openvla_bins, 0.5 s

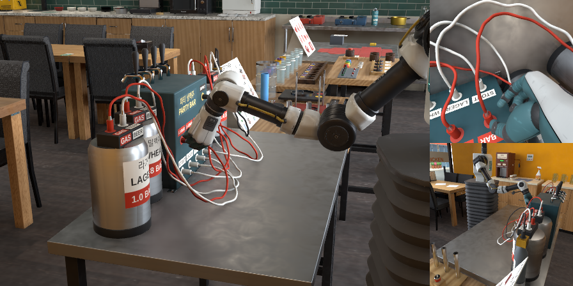R -63 -14 1616, -50 19 85, -15 94 -30, 11, tips 15 28 124, 15 65 125, 7 44 74, -10 40 66, -21 39 60. Base. Camera 630, 0 -95 -30

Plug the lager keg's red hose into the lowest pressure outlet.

196 93 86 124 127 131 111 128 108 128 128 148 128 128 128 128 128 128 128 128 128 128 128 128 128
